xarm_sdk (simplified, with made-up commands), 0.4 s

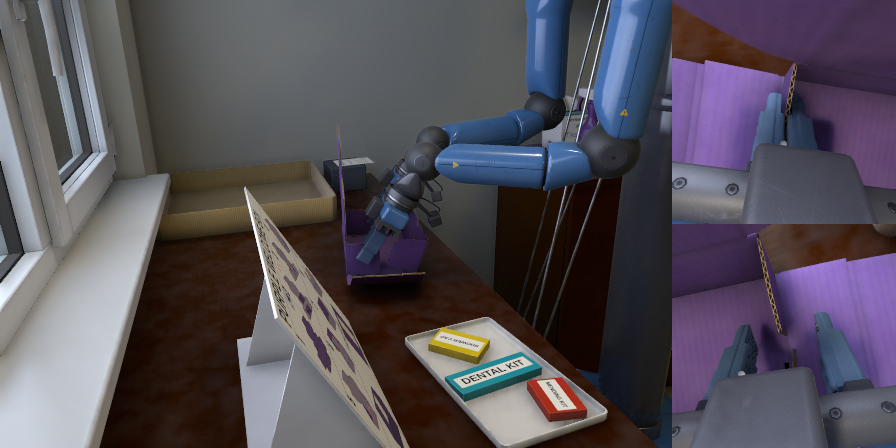R 491 -118 47, 63 -2 -78, -3 -100 0, 52. L 529 106 46, 54 -2 -84, -3 -100 0, 6. Base. Camera 596 1161 503, -1 -94 -34, -100 3 -5
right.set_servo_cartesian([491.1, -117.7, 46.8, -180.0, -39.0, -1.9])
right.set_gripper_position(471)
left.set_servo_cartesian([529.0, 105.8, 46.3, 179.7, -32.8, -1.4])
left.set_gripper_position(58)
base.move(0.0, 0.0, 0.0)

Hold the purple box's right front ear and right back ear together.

right.set_servo_cartesian([491.2, -117.7, 46.6, -180.0, -38.9, -1.9])
right.set_gripper_position(70)
left.set_servo_cartesian([529.5, 105.9, 44.5, 179.7, -32.6, -1.5])
left.set_gripper_position(2)
base.move(-0.1, 0.0, 0.0)
